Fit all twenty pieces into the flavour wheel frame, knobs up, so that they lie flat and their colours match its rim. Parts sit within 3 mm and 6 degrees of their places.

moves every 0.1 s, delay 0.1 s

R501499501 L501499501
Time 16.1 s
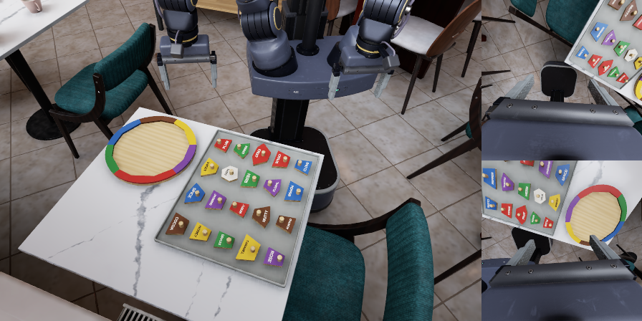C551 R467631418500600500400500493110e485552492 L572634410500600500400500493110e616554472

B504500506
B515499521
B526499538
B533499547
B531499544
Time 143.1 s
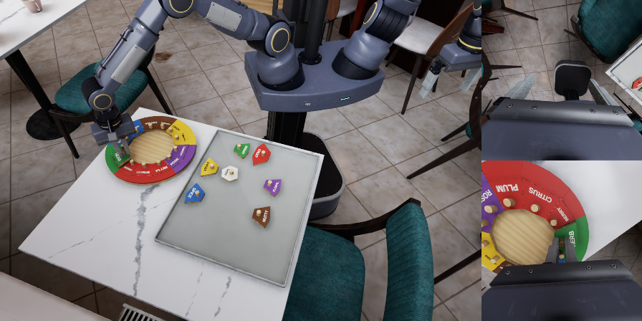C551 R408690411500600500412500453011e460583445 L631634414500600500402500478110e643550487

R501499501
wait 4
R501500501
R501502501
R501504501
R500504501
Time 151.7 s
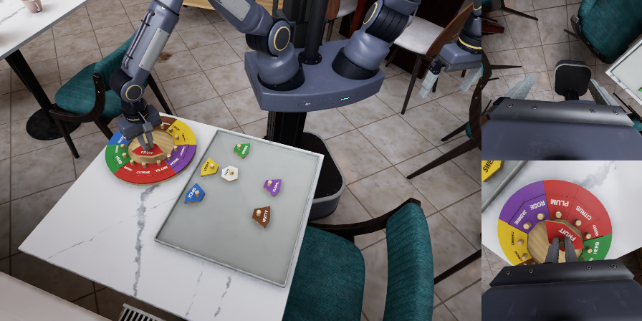C551 R427686413501600500424500435011e468572448 L631634414500600500402500478110e643550487

R499509501500499501500
R501505501
hold
hold
hold
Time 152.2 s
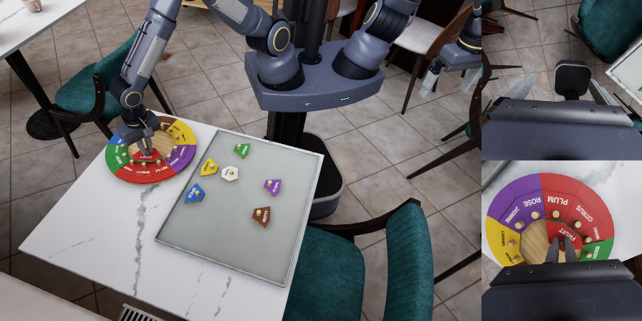C551 R426690413500600500425500434011e467574447 L631634414500600500402500478110e643550487

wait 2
R501500501
R501501501
R501503501
R500504500
R500505499
R501504499
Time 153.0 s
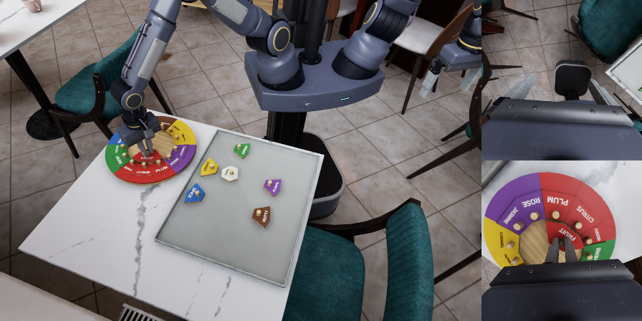C551 R426692413500600500425500434011e467575446 L631634414500600500402500478110e643550487

R501503499
hold
R500500501
hold
hold
hold
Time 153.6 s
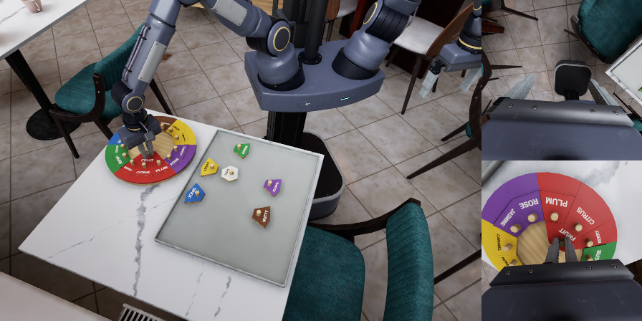C551 R426693412500600500425500434011e466576446 L631634414500600500402500478110e643550487

R501499501500500500513
hold
hold
hold
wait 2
R501491501
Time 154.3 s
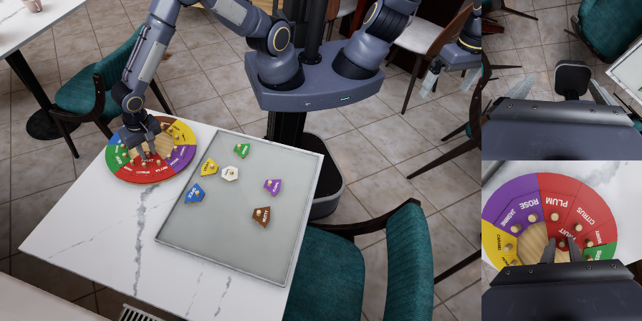C551 R426693412500600500425500434024e466576446 L631634414500600500402500478110e643550487

R502483500
R509481499
R519485497500501500508
R533491493500503500500
R544496489500504500500
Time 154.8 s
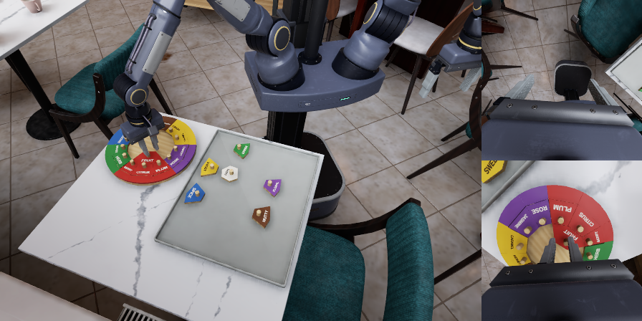C551 R434686410500600500424500435024e472570447 L631634414500600500402500478110e643550487

R551499487500504500500
R554499486500504500500
R556499486500504500500
R555499486500504500500
R555499487500504499500
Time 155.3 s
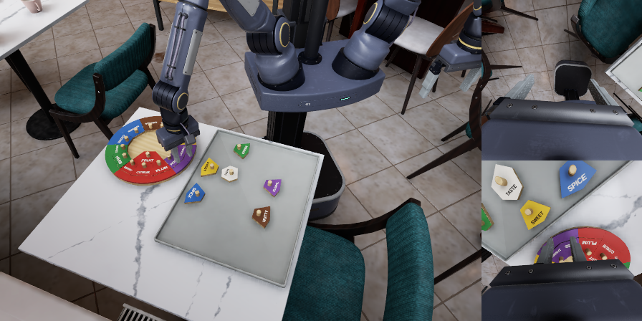C551 R459686403499600500420499440032e480565445 L631634414500600500402500478110e643550487

R555499487500504499500
R555499487500504500500
R556500486500505500500
R554500486500505500500
R553499486500504499500e528499485
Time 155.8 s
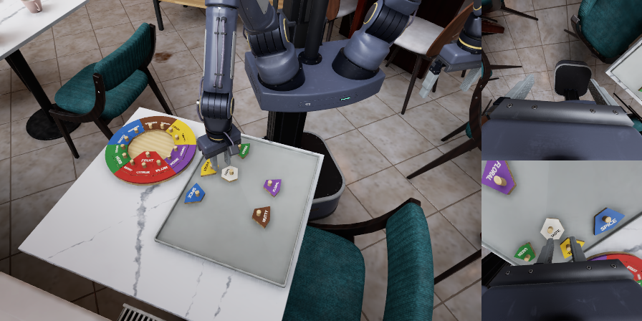C551 R490687394499600500415499448032e494562437 L631634414500600500402500478110e643550487

R555499486500504499500e530500486
R551499487500504500500
R548500489500504500500
R538500491499503500500
R528503494
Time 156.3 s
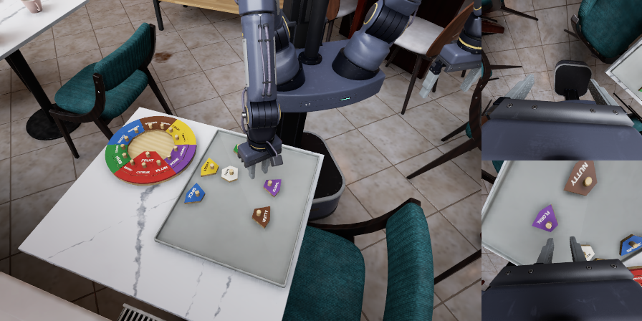C551 R516687387499600500411499454032e509563431 L631634414500600500402500478110e643550487

R518504496500501499500
R510504498500501499500
R504503499
hold
hold
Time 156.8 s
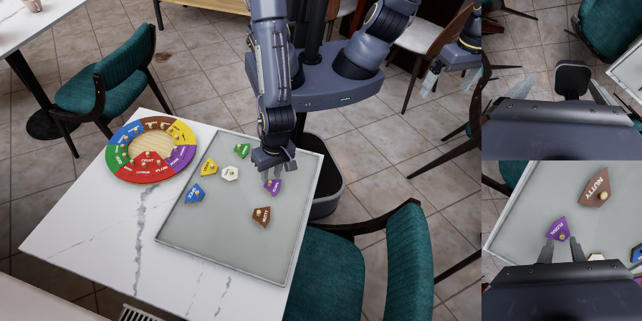C551 R521689386500600500411500455032e512564428 L631634414500600500402500478110e643550487

hold
R500506500
R500512499
R501514499
R500511500
R500507500
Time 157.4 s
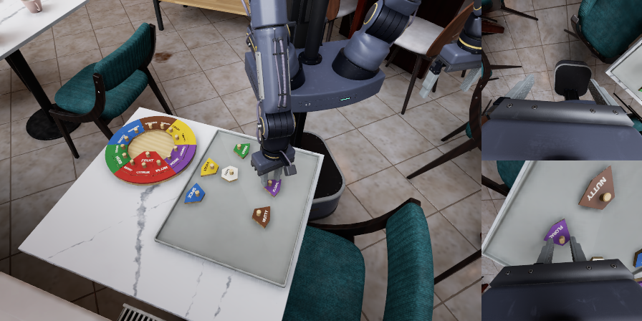C551 R521693385500600500411500455032e513568424 L631634414500600500402500478110e643550487

R500503501500500500476
R500501501
R500501501
hold
hold
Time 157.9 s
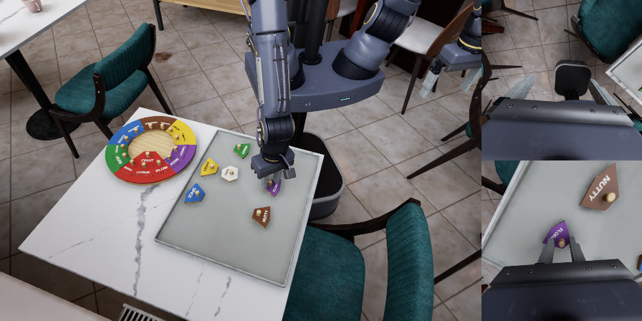C551 R521695385500600500411500455015e513568423 L631634414500600500402500478110e643550487

hold
R500492501
R498484502500500500497
R491476505500500500497
R481474508500500500497
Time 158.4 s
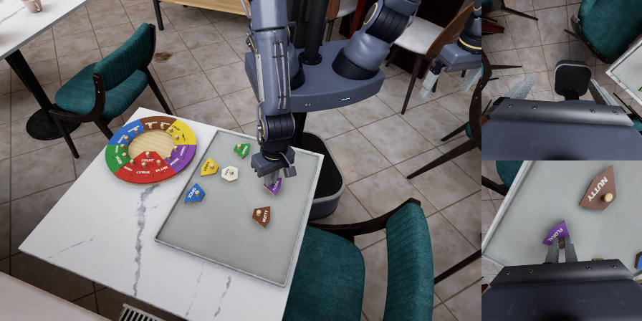C551 R521691385500600500411500455011e511565428 L631634414500600500402500478110e643550487

R467479513500500500497
R456488518500500500504
R450495520
R449498520
R449499521
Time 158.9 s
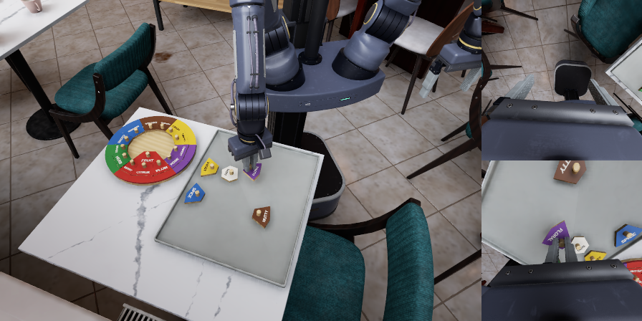C551 R500684393500600500411500455011e498560439 L631634414500600500402500478110e643550487

R449499521
R449499521
R448499521
R449500521
R449500520
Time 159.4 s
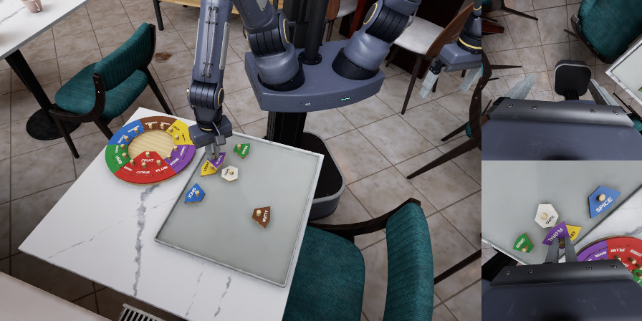C551 R473684404501600500411500455011e488560447 L631634414500600500402500478110e643550487

R450499520
R449499520
R451499520
R455500519
R464501515
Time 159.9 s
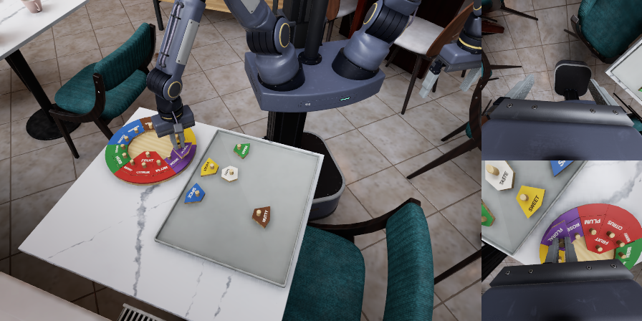C551 R447684415501600500411500455011e479563450 L631634414500600500402500478110e643550487

R471503512
R481508508
R490512506
R496512503
R499510501
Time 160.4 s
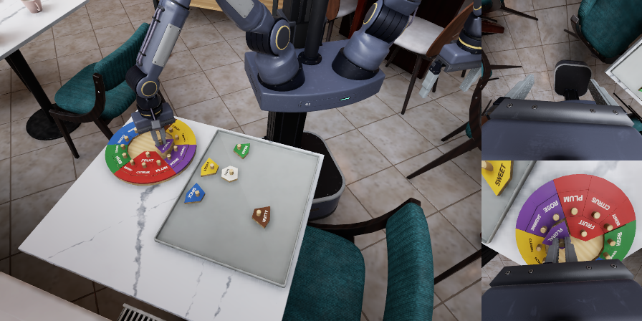C551 R436688419500600500411500455011e474568449 L631634414500600500402500478110e643550487

hold
R501501501
hold
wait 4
R500500501
R500501501
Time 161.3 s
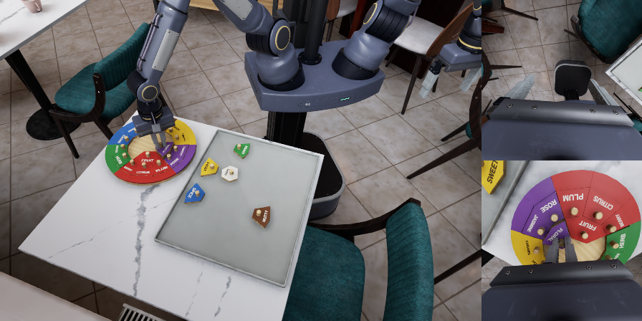C551 R436690419500600500411500455011e473569448 L631634414500600500402500478110e643550487

R500503501
R501504500
R502505499
R502504499
R502503499
